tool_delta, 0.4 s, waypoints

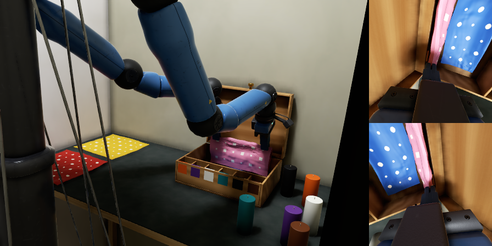R 321 391 1114, 18 94 30, 47 -35 81, 2. L 148 393 1214, 18 94 30, -48 35 -81, 2. Base. Camera 527, 1 27 96, 100 -4 0

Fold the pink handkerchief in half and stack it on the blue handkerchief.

R500488500503501501498 L500512499497500500498 B500500500
